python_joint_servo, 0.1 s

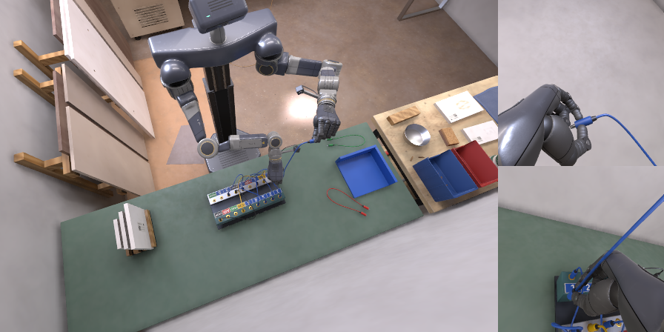R joints -10 68 -79 66 22 -86 107, 567 118 1013, 17 18 -97, 89 -46 7, 0, tips 15 38 124, 17 56 125, 7 44 69, -10 40 61, -21 40 55. L joints 60 87 -55 100 80 -33 14, 585 175 1433, 68 -47 -56, -50 26 -83, 2, tips 18 -34 106, 18 -56 108, 7 -46 62, -10 -43 55, -22 -42 51. Torso joints 693. Base. Camera 821 -166 2131, -32 13 -94, 35 94 1
right.servo_j([-0.181, 1.179, -1.381, 1.144, 0.389, -1.506, 1.866])
right.gripper.move(0.000)
right.move_thumb(0.015, 0.038, 0.124)
right.move_index(0.017, 0.056, 0.125)
right.move_middle(0.007, 0.044, 0.069)
right.move_ring(-0.010, 0.040, 0.061)
right.move_little(-0.021, 0.040, 0.055)
left.servo_j([1.055, 1.520, -0.960, 1.737, 1.401, -0.573, 0.237])
left.gripper.move(0.002)
left.move_thumb(0.018, -0.034, 0.106)
left.move_index(0.018, -0.056, 0.108)
left.move_middle(0.007, -0.046, 0.062)
left.move_ring(-0.010, -0.043, 0.055)
left.move_little(-0.022, -0.042, 0.051)
torso.move(0.693)
base.move(0.000, 0.000, 0.000)

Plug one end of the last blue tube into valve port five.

right.gripper.move(0.005)
right.move_thumb(0.015, 0.030, 0.124)
right.move_index(0.015, 0.064, 0.125)
right.move_middle(0.007, 0.044, 0.073)
right.move_ring(-0.010, 0.040, 0.063)
right.move_little(-0.020, 0.039, 0.058)
left.gripper.move(0.000)
left.move_thumb(0.019, -0.041, 0.104)
left.move_index(0.020, -0.049, 0.104)
left.move_little(-0.021, -0.041, 0.051)
